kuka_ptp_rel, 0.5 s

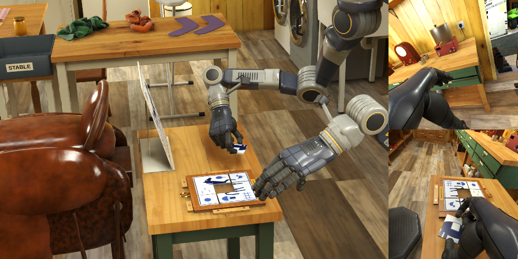R joints 78 38 -53 65 71 -106 -67, 356 -379 52, -34 27 -90, 63 78 0, 28, tips 16 17 107, 16 78 108, 7 43 65, -9 41 58, -21 41 53. L joints 0 15 -1 120 6 -79 15, 511 149 235, 30 -26 -92, -95 -13 -28, 96, tips 15 12 123, 21 -106 124, 4 -106 125, -13 -107 122, -28 -104 102. Torso joints 688. Base. Camera 1104 1203 931, -33 -85 -42, -93 38 -4

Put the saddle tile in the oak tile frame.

R: PTP_REL {A1 3.01, A2 -10.72, A3 2.65, A4 12.42, A5 -6.62, A6 10.57, A7 18.68}
R: GRIP(14.3)
R: SET_middle({middle_x 0.0, middle_y 1.1, middle_z -1.7})
R: SET_ring({ring_x -0.9, ring_y 0.9, ring_z -1.3})
R: SET_little({little_x -1.8, little_y 1.4, little_z -1.7})
